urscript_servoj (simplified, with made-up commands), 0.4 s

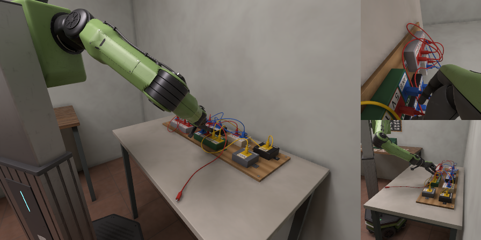R joints -30 60 92 2 -3, 430 -488 891, 61 -48 -63, 66 75 7, 13, tips 15 28 124, 15 67 125, 6 44 74, -10 40 66. Torso joints 791. Base. Camera -396 -652 1258, 87 33 -36, 34 -94 -2
servoj([-0.5275, 1.0426, 1.6061, 0.0432, -0.0528])
rq_move(221)
set_thumb([0.015, 0.028, 0.124])
set_index([0.015, 0.067, 0.125])
set_middle([0.006, 0.044, 0.074])
set_ring([-0.010, 0.040, 0.066])
set_torso([0.791])
set_base([0.000, 0.000, 0.0000])

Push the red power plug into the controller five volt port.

servoj([-0.4879, 1.0070, 1.6200, -0.0380, -0.0564])
rq_move(220)
set_thumb([0.015, 0.027, 0.124])
set_index([0.015, 0.066, 0.125])
set_middle([0.006, 0.044, 0.075])
set_base([0.000, 0.000, 0.0002])
